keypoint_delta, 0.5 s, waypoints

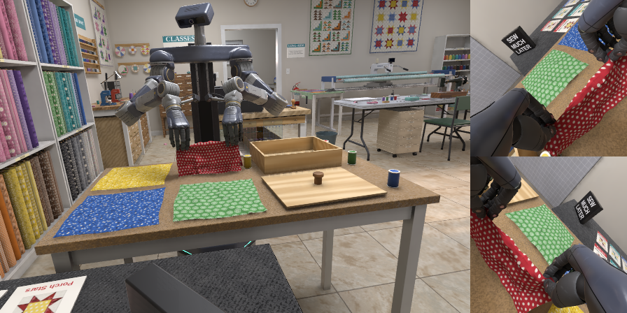R -204 247 1022, 0 100 -1, 41 -1 -91, 0, tips 13 49 120, 20 57 126, 3 55 125, -12 49 122, -27 51 109. L -35 247 1048, 0 100 -1, 10 1 99, 0, tips 14 -43 123, 21 -53 126, 3 -50 125, -13 -47 122, -28 -49 109. Base. Camera 360, -1 28 96, 100 5 0

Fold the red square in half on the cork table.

R503477484498499501498499501t506525486i500477489m501488494r500500500l500500500 L504476487500501497500500497t506467481i498525488m502510495r500500500l500499500 B500500500
